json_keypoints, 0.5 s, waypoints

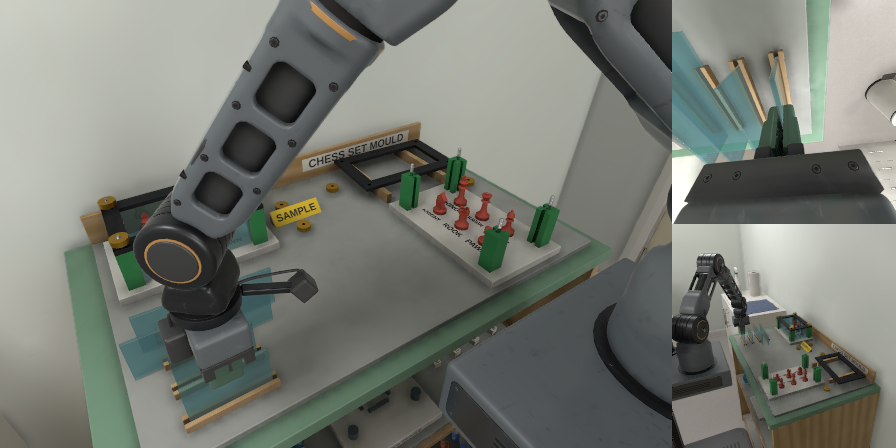R 334 377 81, 0 1 -100, -100 -1 0, 4. Base. Camera 11 418 495, 70 -41 -58, -52 -85 -1
{"arm": {"points": [334.4, 376.4, 201.0, 346.4, 377.5, 81.0, 322.2, 377.4, 81.1]}, "base": [0.0, 0.0, 0.000]}

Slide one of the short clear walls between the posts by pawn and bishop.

{"arm": {"points": [334.0, 372.4, 237.0, 344.0, 373.6, 117.0, 324.0, 373.5, 117.0]}, "base": [0.1, 0.0, 0.000]}
